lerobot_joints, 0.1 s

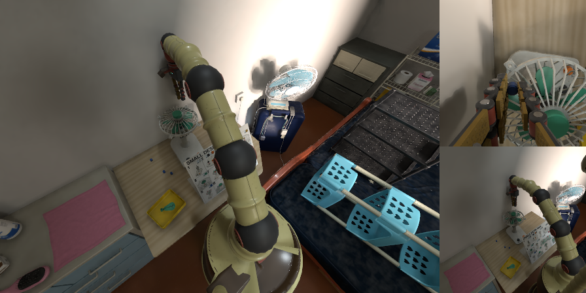R joints 15 45 8 50 0 78 74, 785 -198 344, -1 1 -100, -100 -2 1, 14. Torso joints 244. Base. Camera 37 141 966, 44 -37 -82, -64 -77 0
{"j1.pos": 14.9, "j2.pos": 45.3, "j3.pos": 7.5, "j4.pos": 49.6, "j5.pos": 0.4, "j6.pos": 77.9, "j7.pos": 74.0, "grip.pos": 10, "t1.pos": 244.2, "forward.pos": 0.0, "left.pos": 0.0, "turn_left.pos": 0.0}

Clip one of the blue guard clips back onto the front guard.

{"j1.pos": 15.9, "j2.pos": 46.1, "j3.pos": 9.1, "j4.pos": 50.4, "j5.pos": 0.1, "j6.pos": 73.8, "j7.pos": 73.1, "grip.pos": 0, "t1.pos": 244.2, "forward.pos": 0.1, "left.pos": 0.0, "turn_left.pos": 0.0}
